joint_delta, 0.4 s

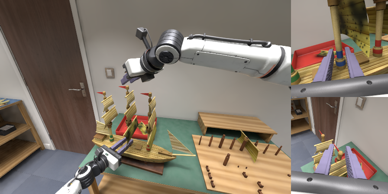R joints 118 29 -95 92 76 -51 -134, 638 -6 495, 75 42 -51, 49 -87 1, 30. L joints 33 22 -49 74 -42 8 79, 659 11 132, 74 -67 -9, -67 -74 0, 30. Torso joints 389. Base. Camera 161 -14 623, 91 -14 -40, -15 -99 0

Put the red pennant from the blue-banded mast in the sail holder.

R500500500500500501500500 L504495498493500499499500 B500500500
